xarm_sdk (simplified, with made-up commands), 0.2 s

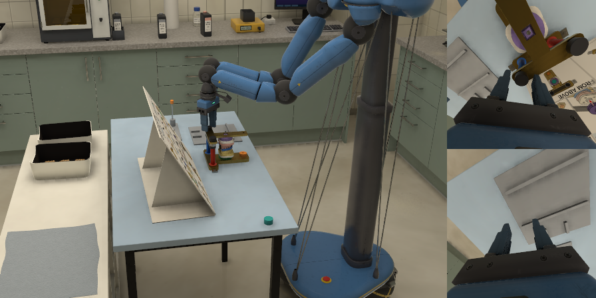R 542 -297 82, 0 0 -100, 23 97 0, 46. L 602 -4 136, -1 1 -100, 70 71 0, 46. Base. Camera 930 2182 1065, -16 -89 -42, -98 17 0
right.set_servo_cartesian([542.2, -297.0, 81.6, 180.0, -0.2, 167.0])
right.set_gripper_position(412)
left.set_servo_cartesian([602.5, -3.9, 136.4, 179.9, -0.7, 135.5])
left.set_gripper_position(412)
base.move(0.0, 0.0, 0.0)

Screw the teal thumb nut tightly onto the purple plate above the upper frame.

right.set_servo_cartesian([542.2, -297.0, 81.4, 180.0, -0.2, 167.0])
left.set_servo_cartesian([602.9, -3.5, 138.2, 179.9, -0.7, 135.5])
base.move(0.1, -0.1, 0.0)
